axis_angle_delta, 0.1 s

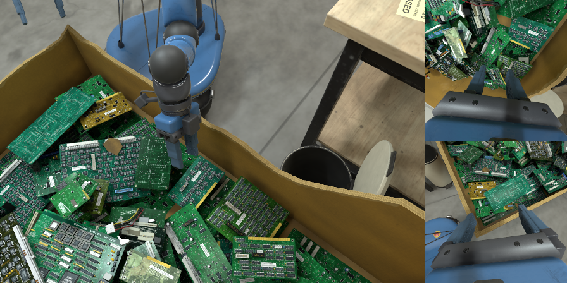R 447 6 768, 41 58 -71, 91 -32 27, 94. L 529 611 756, 33 36 -87, -93 0 -36, 44. Camera 734 884 1484, -33 -30 -89, -62 78 -3

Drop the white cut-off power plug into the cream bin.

right position: 0.0 0.0 0.0
left position: 2.7 -1.9 0.4; rotation: -0.53 -0.66 0.53 9.4
